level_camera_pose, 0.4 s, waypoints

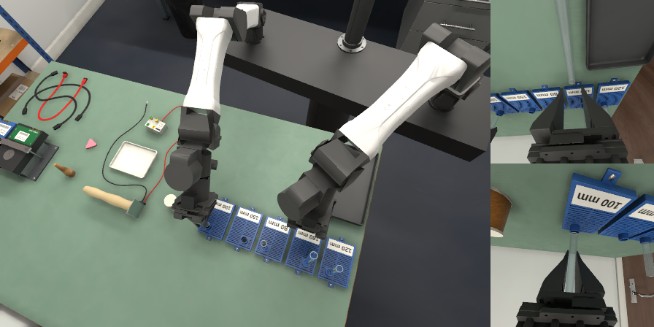R -175 665 152, -15 66 -73, 98 -1 -21, 13. L 91 684 174, -13 94 -31, 93 0 -38, 33. Camera 731, -9 90 42, 99 10 0
R456666288485566427598499479013 L523671294487594469593500462033

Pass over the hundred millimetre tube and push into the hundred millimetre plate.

R456667287485565426598499479008 L523671294486594469592501462033
